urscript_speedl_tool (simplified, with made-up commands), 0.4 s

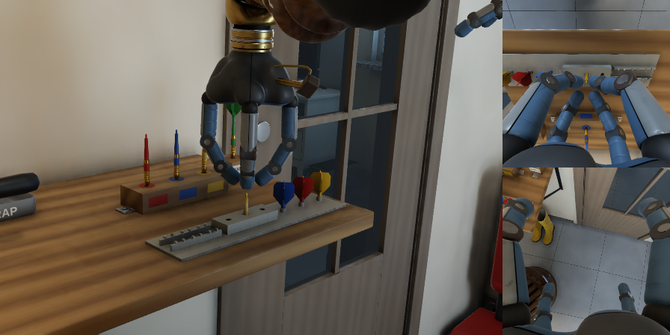R 445 114 1139, -51 77 38, 85 40 33, 195, tips 0 -110 179, 109 0 179, 0 109 179, -109 0 179. L 6 279 933, 1 100 0, 0 0 -100, 19, tips 0 20 179, 20 0 179, 0 -19 179, -19 0 178. Base. Camera 363, 1 28 96, 100 -4 0

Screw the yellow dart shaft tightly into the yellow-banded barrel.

right: speedl(in_tool([0.000, 0.000, 0.000, 0.00, 0.00, 0.00]), a=5)
right: rq_move(0)
right: set_thumb([0.000, 0.000, 0.000])
right: set_index([0.000, 0.000, 0.000])
right: set_middle([0.000, 0.000, 0.000])
right: set_ring([0.000, 0.000, 0.000])
left: speedl(in_tool([-0.001, 0.006, 0.055, 0.00, 0.00, 0.00]), a=5)
left: rq_move(230)
left: set_thumb([0.000, 0.000, 0.000])
left: set_index([0.000, 0.000, 0.000])
left: set_middle([0.000, 0.000, 0.000])
left: set_ring([0.000, 0.000, 0.000])
set_base([0.000, 0.000, 0.000])
